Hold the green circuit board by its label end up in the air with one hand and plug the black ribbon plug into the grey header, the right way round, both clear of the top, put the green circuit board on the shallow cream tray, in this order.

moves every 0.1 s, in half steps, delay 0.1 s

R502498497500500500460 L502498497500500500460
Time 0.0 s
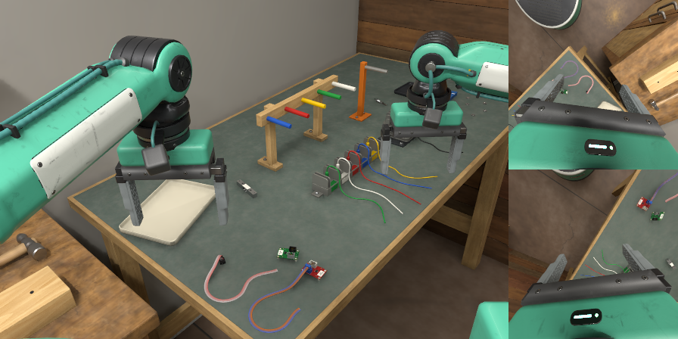C533 R568622429501600500400501507110e649580386 L466599373500600500400500506110e430556288

R501498494495502504460 L513508513500512500460
R503498488487506511460 L532522540500532500460
R505500484478512517460 L550536565500548500463
R504502481471514522477 L559544580500560500500
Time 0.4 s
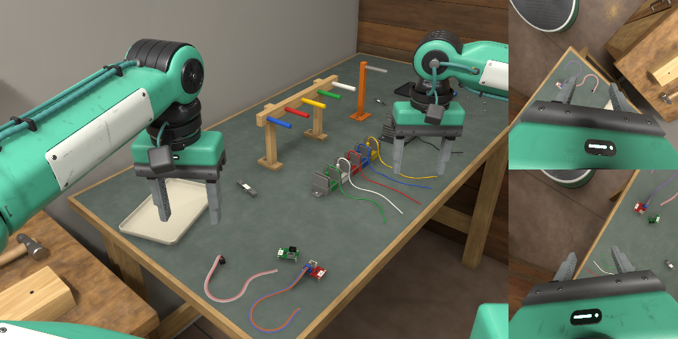C533 R568622427495600493401496510058e650581386 L470603379500600500402500522054e429556293

R503500476468514523500 L564550585500566500500
R503502472465514523500 L564552585501568498500
R503504472463516522500 L563554582501568498500
R503506476462516521500 L562558584503568499500
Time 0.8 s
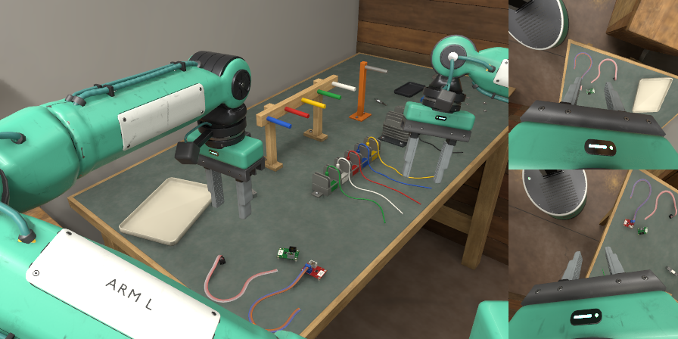C533 R568623423477593471404484524046e656589387 L483614397500600499424500565046e434551315

R502510478462514521500 L562560584503568499500
R502514480463512520500 L562562584501568498500
R502514485466510517500 L561566581501568498500
R502512489470508515500 L559570577503568499500
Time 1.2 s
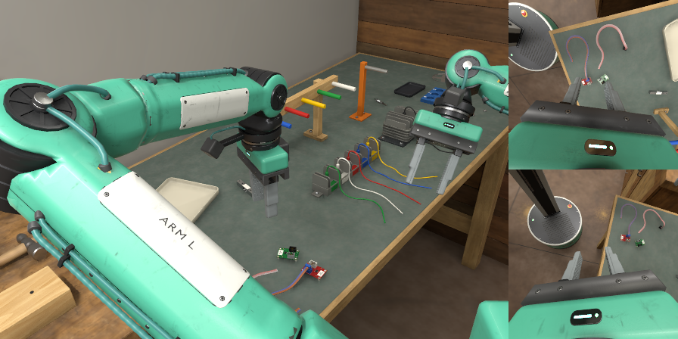C533 R568626419460577451410478539046e660601387 L497627415499600498464501593046e444549338

R502512492475508511500 L552574569503566499500
R503510495480506509500 L546576560501560498500
R502506497487504506500 L533568543501550498500
L522558525503542499500
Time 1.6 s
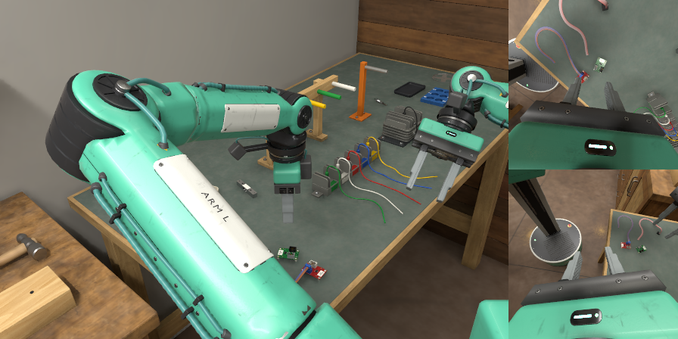C533 R568629418451564441414478547046e661609387 L507644430499600498510502600046e454555358

L510538511503528499500
L504516500
hold
hold
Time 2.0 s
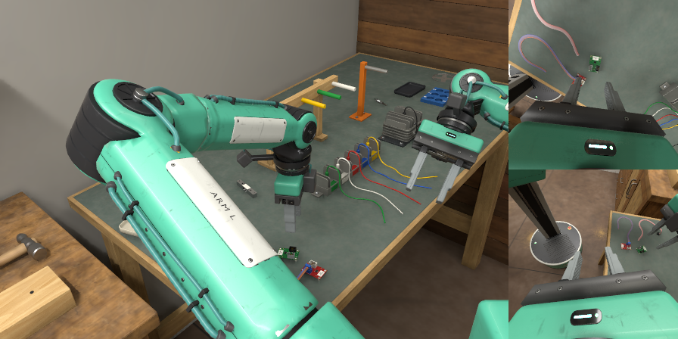C533 R568629418451563440415479548046e661610387 L509651432499600499526501597046e457560364

hold
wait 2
R503496495 L502494497
hold
hold
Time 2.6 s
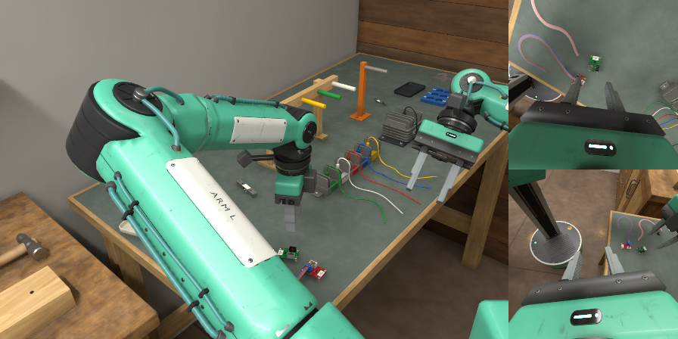C533 R568629418451563440415479548046e661610387 L509651432499600499526501597046e457559364

hold
hold
R501504498 L501504498
R502518497e497516501 L501518498e506518506
R502536497e497532501 L501534498e506534506
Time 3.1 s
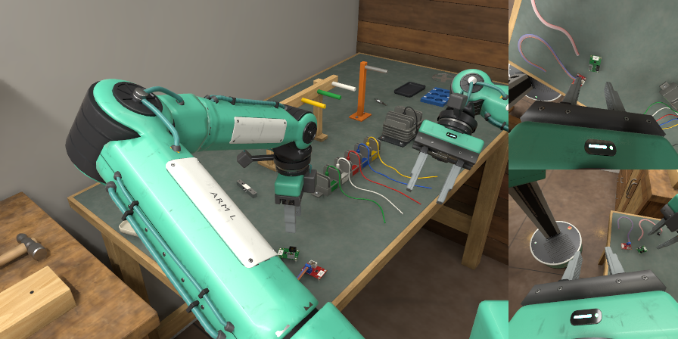C533 R568630418451563440415479548046e662610387 L509652432500600499526501597046e457560364

R503546499e496544500 L504544498e506544506
R501546498e495546501 L504546498e505546508
R502540497e495544501 L502540497e504544505
R502534497e495540501 L501532498e503542502
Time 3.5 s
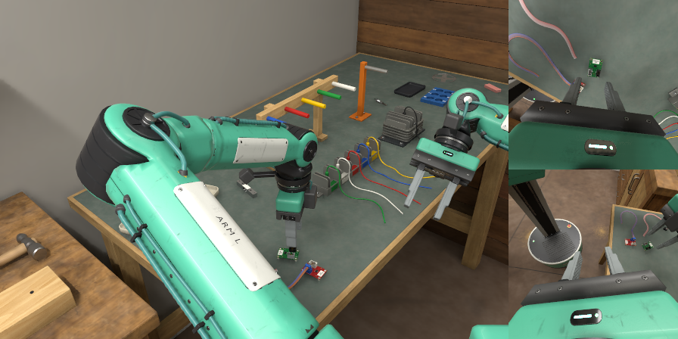C533 R568640418451563440415479548046e662619387 L509662432499600499526501597046e457567364

R502522497e495530501 L501520498e502536501
hold
hold
hold
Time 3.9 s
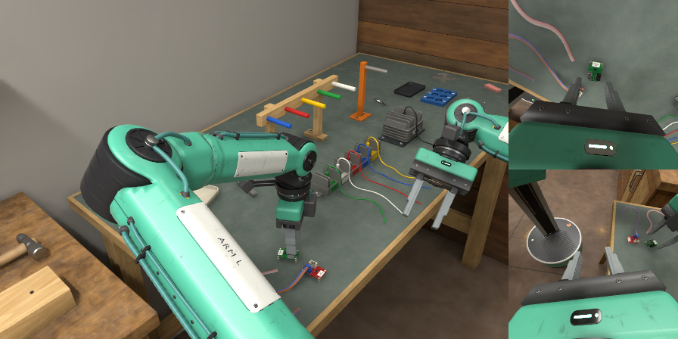C533 R568644418451563440415479548046e662625387 L509665432499600499526501597046e457574363

hold
hold
L501516498500500500497
L498532499
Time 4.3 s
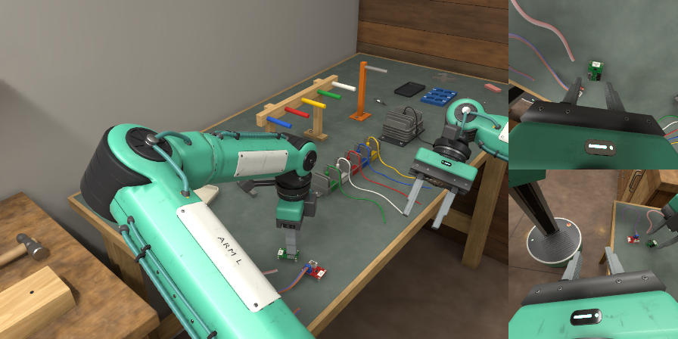C533 R568644418451563440415479548046e662625387 L509666432500600499526501597046e457574364

L498534499
L500526500
L501520498502500501500
L501514498
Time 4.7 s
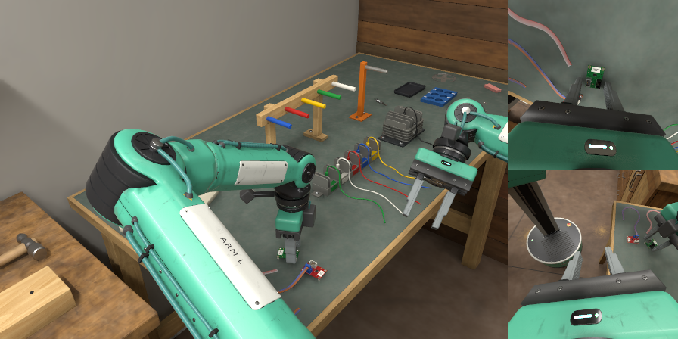C533 R568644418451563440415479548046e662625387 L508673432499600499526501597043e457577366

L501506498
hold
hold
L502498497500500500460
L502498497500500500460
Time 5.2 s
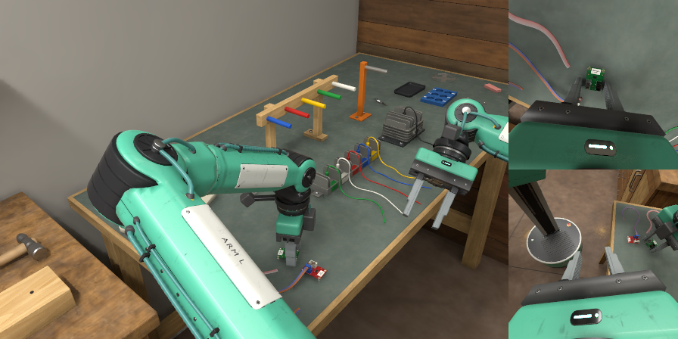C533 R568644418451563440415479548046e662625387 L508675432499600500526500597043e458577366

L501498498500500500468
hold
L502494497502502501500
L502472489504516500500
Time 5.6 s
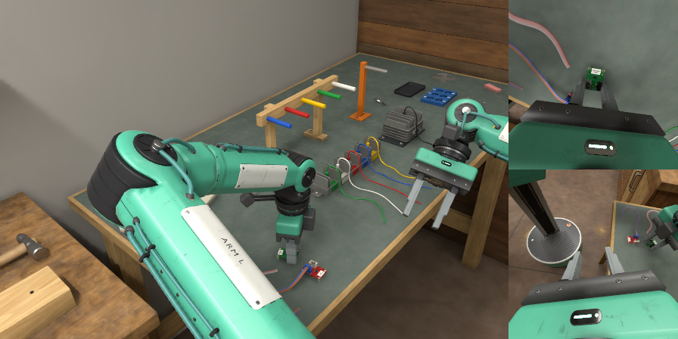C533 R568644418451563440415479548046e662625387 L508674432499600500526500597029e457577366

R498498496 L502448480510534499500
R476496493 L502442469519558500500
R451496489 L503450460524576503500
R427498486 L503458453526584506500
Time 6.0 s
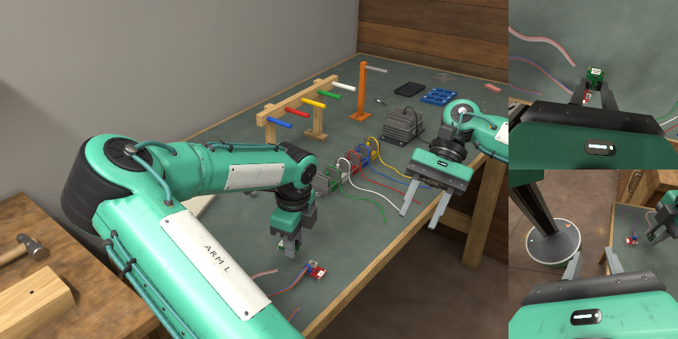C533 R565644417451563440415479548046e660625387 L509665427501599510555491583029e452575359

R413500485 L503464448526584511500
R407500484 L505470445528584515500
R408498482 L507474441528584519500
R408498482 L508476440528582524500
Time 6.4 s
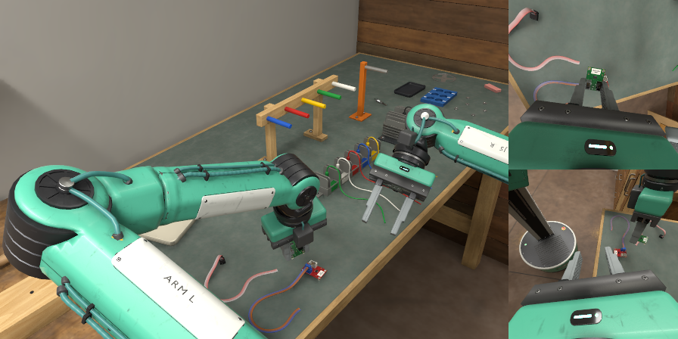C533 R546644414451563440414479547046e646624389 L509658416504596529594487531029e440576345

R410498483 L509476442528580526500
R419498484 L511476446530574527500e464530448
R429498486 L513478452527566528500e470530456
R443498489 L514478469522552525500e483516474
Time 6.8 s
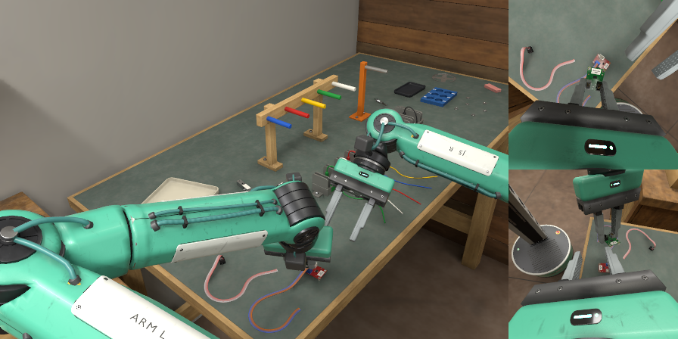C533 R527644412451564440414479547046e628622388 L511653405507588547596506473029e432581332

R458498491 L515478486515538521500e495502490
R478498494 L512486496509522512500e501498498
hold
hold
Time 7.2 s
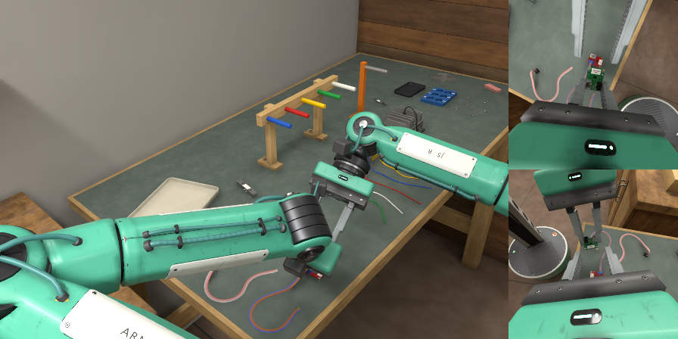C533 R519644410451564440415479547046e619621386 L513650402508584553585522452029e430582328

hold
R497508486
R492518474
R490520471
R491514476
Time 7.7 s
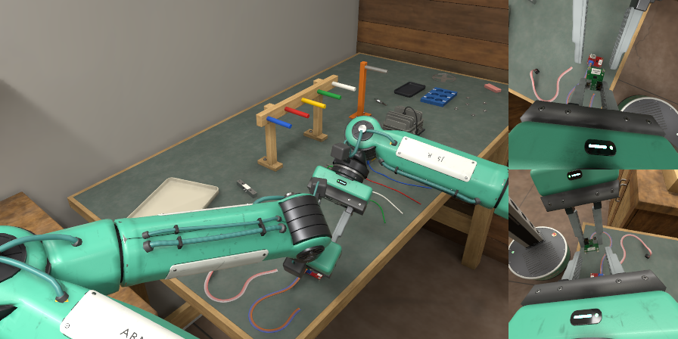C533 R518646408451564440415479548046e620623386 L513650402509584553585521453029e429582328

R492510481
R494506487
R498502492
hold
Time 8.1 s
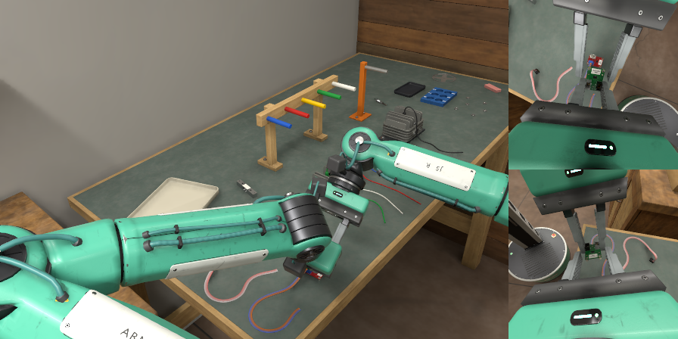C533 R516649404451564440415479548046e620625386 L513650402509584553586521453029e429582328

hold
R501498498500500500460
R501498498500500500460
R502498497500500500463
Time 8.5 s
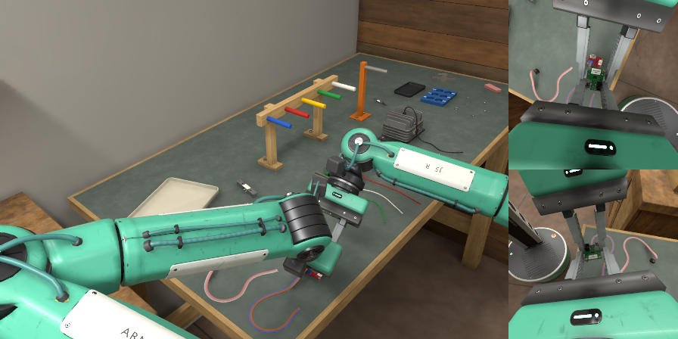C533 R515649404451564440415479548030e620625386 L513650402508584553586521453029e429582328

hold
hold
hold
L501498498500500500511
hold
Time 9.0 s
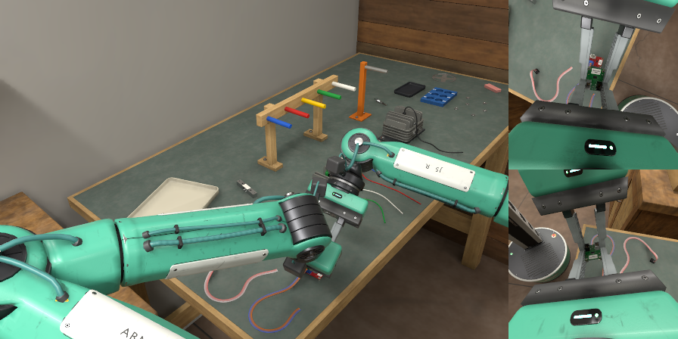C533 R515649404451564440415479548029e620625386 L513650402509584553585521453033e429582328

hold
hold
L486496489500498500500
L456492476497496498500
R504488505508500502500 L427494486488486493500
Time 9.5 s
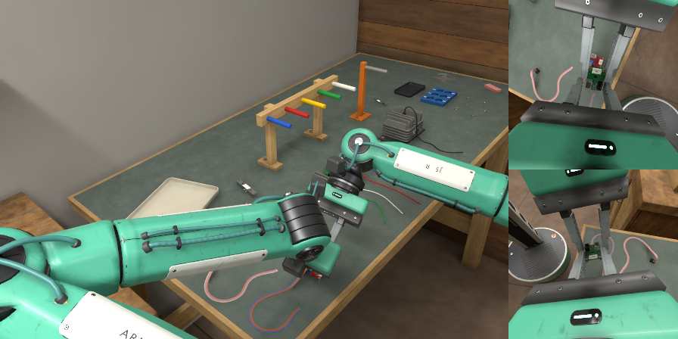C533 R516649404451564440415479548029e620625386 L512650401508584553586521453040e428584327

R515476521524500503500 L402496523477470488500
R512460531543504507500e536448510 L403502556466458487500e500504504
R507454535559508510500 L411508575462452486500
R499454532568506508500 L418514582464452490500
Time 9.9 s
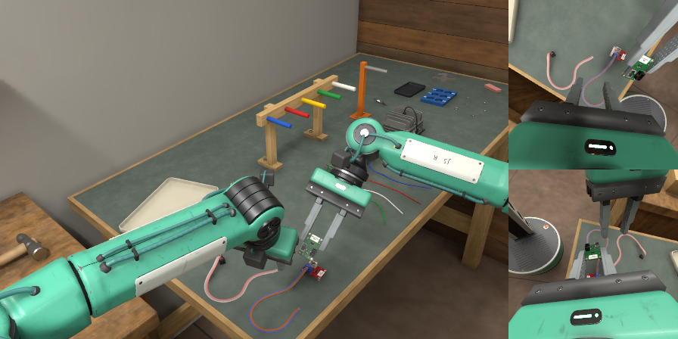C533 R516644408448571453416469544029e625619387 L493650405507591541594507468040e423594319

R491454530571504505500 L420518587465450493500
R486456527570504500500 L426526584467452497500
R486460524565504497500 L438538577471454499500
R486464520556504496500 L455546559474460501500
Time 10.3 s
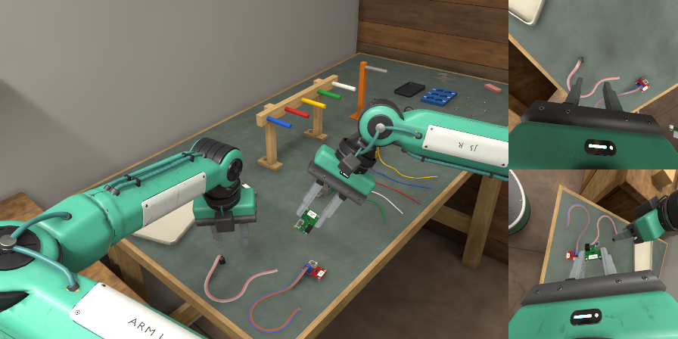C533 R515635415445583495419448525029e632604387 L476654424503599516600496503040e432582333

R488470516545502494500 L473550537479468504500
R492480509528502496500 L489538519486478503500
R497490501513502498500 L497516505
R502496497504500500500
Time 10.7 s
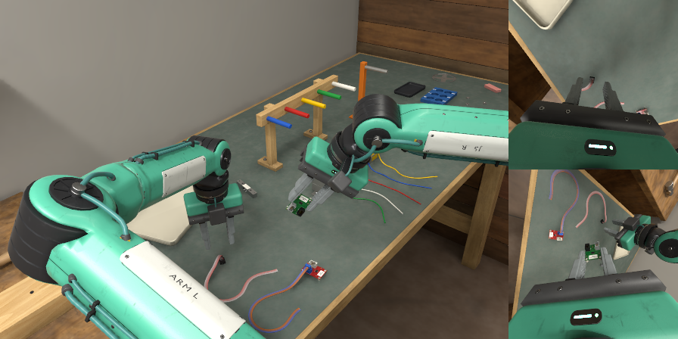C533 R512629420448582524417445508029e631592385 L469665433500600500596500527040e440581349

L502496497
hold
hold
L501516498500500500481
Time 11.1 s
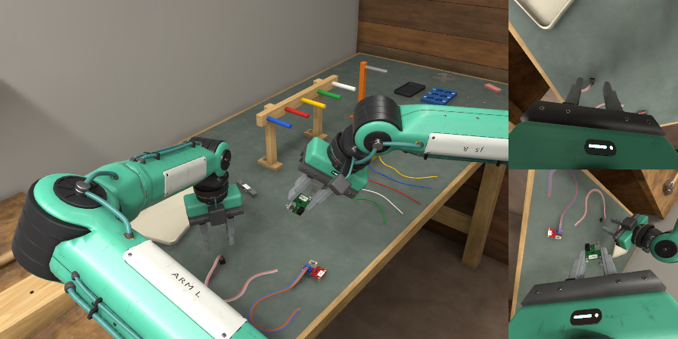C533 R512629419448582526417445507029e631592385 L469665433500600500596500528040e441581349

L501532498
L499536497
L500530496502498501500
L502520497
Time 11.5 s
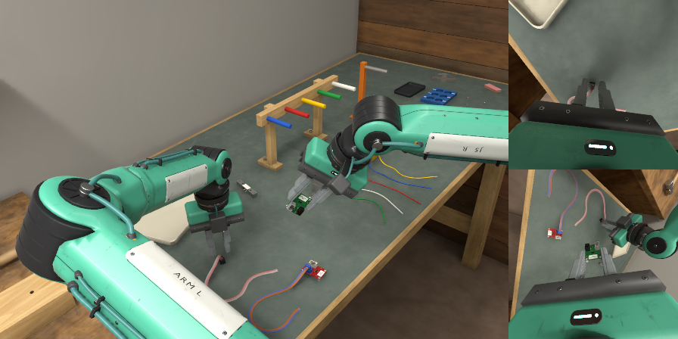C533 R512629419448582525417445507029e631592385 L469671433500600499596500528021e441583350

L502514497
hold
hold
hold
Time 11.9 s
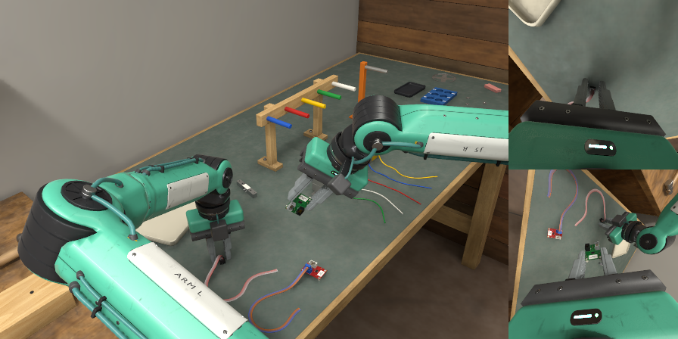C533 R512629419448582525417445507029e631592385 L469675433500600500596500529021e441584351

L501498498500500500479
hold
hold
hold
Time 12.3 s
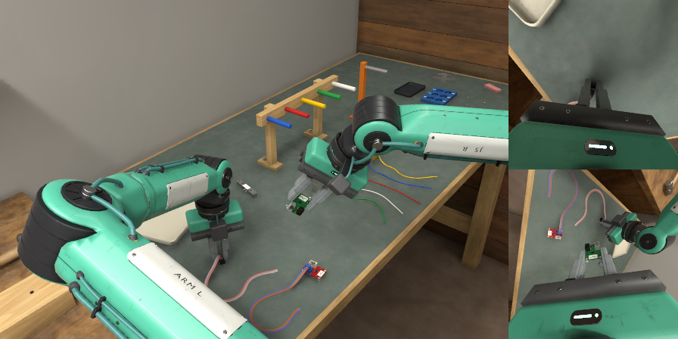C533 R512629419448582525417445507029e631592385 L468675433500600500596500529011e440584351

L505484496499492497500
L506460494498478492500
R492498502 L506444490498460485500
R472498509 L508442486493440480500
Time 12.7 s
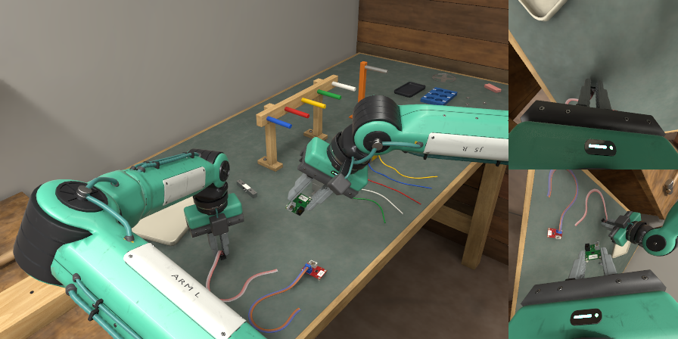C533 R512629420448582525417445507029e631592385 L469669432504600499592497540011e440583350

R458500512498502499500 L510448483489428475500
R457500514 L511450481483424474500
R471498510 L512450479479424473500
L518450478476424474500
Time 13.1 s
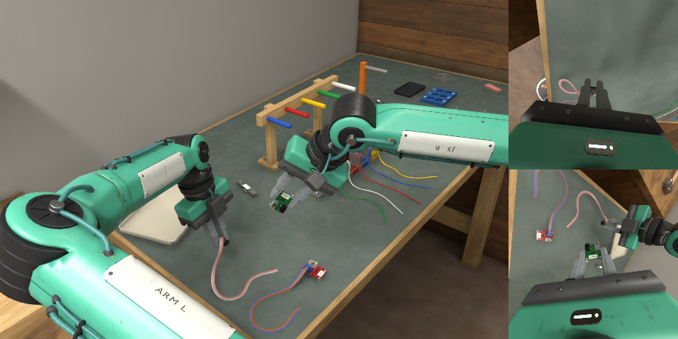C533 R503629423449583525416446509029e621593384 L471659429523597498557488582011e436583343

R503496499502500501500 L520452475472426474500
L520454475469428474500
L520454475464430474500
L520456475461432476500e494494483
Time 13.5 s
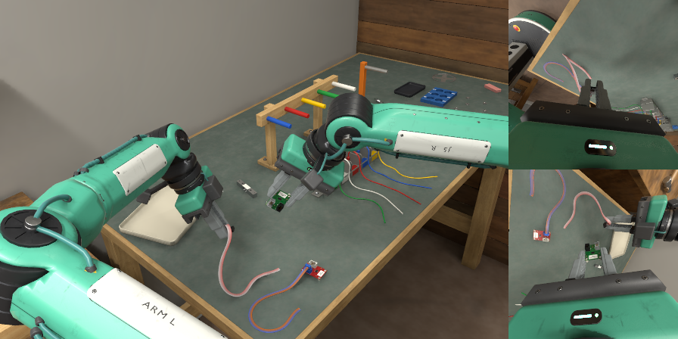C533 R503629423449582525417446508029e620593383 L475649424544590496504502600011e433583337

L521458473456434476500e494494483
L525458473454436475500e486514480
L528458473450438475500e482530480
L528460473446442477500e481534481
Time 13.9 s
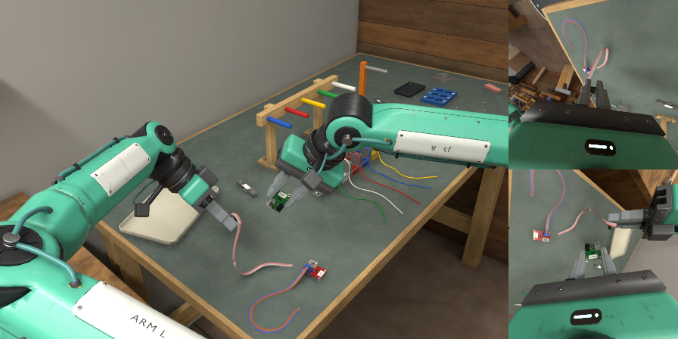C533 R503629423449582525417446508029e620593383 L479640419562579495460537584011e430583331

L530460474443444478500e481536484
L534464474442446477500e484532484
L539470474442452477500e488530488
L543472479442458479500e491526492
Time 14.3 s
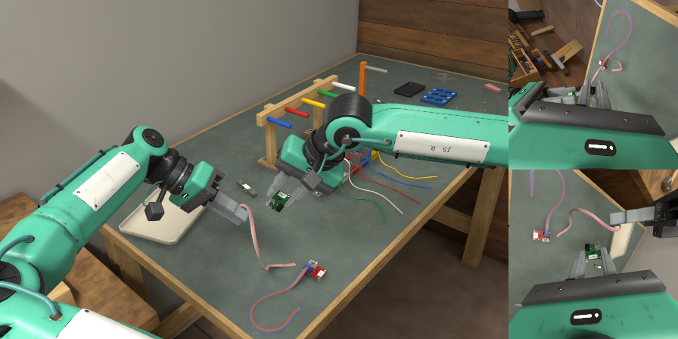C533 R503629423449582525417446508029e620593383 L486633414576564493443572540011e426591326

L548482487455468485500e496516502
L551498496477484491500e502508513
L543504502493494496500e504504516
L521502501e503502511
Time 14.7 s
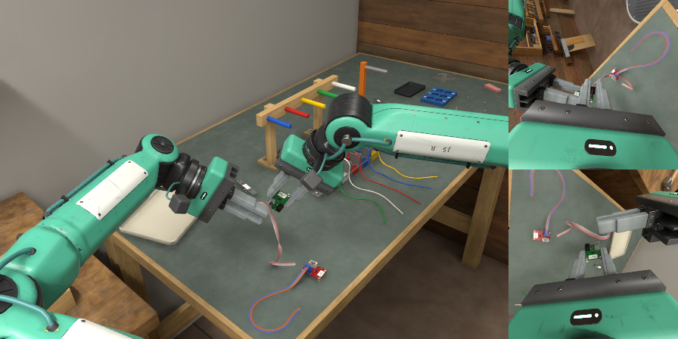C533 R503629423449582525417446508029e620593383 L496631412583555492446584508011e425595326

L505498499500500500500e501500505
hold
hold
hold
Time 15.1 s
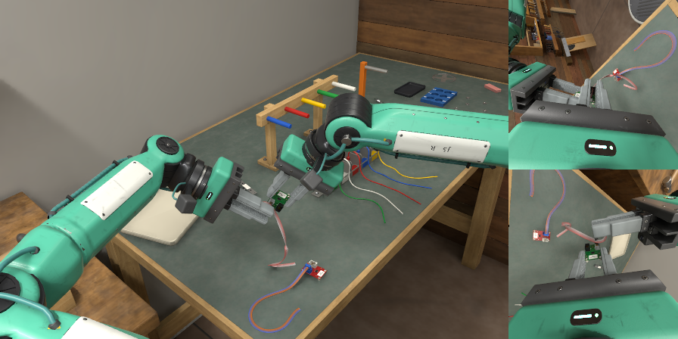C533 R503629423449582525417446508029e620593383 L497631412584554493446584508011e425595327

L502498497
hold
R502498492498498499500 L503496488496498500500
R504498486491496499500 L504494474487494499500
R504500477483494497500 L506490459471486501500
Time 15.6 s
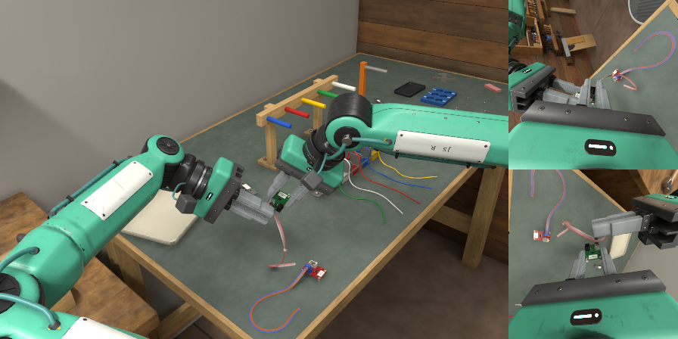C533 R503629423449582525416446508029e620593383 L497631412584554492446584506011e425595326

R506500471479492497500 L511488451452476502500
R508502467477492496500 L514484450441472502500
R509502466474492496500 L513484454439470501500
R509502466474492496500 L512484461446476500500
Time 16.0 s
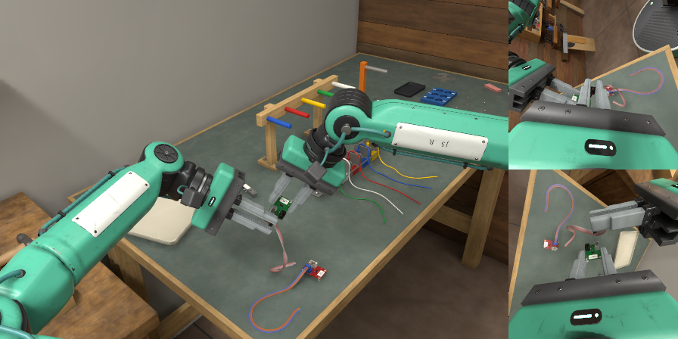C533 R503630418450586510415449512029e619596384 L499629402585552489447580471011e422599320

R506502466474490496500 L512488465461484500500
R506502466475490495500 L511490469479494497500
R509504466475490495500 L509494473498504492500
R508502467477492496500 L507498476512510488500
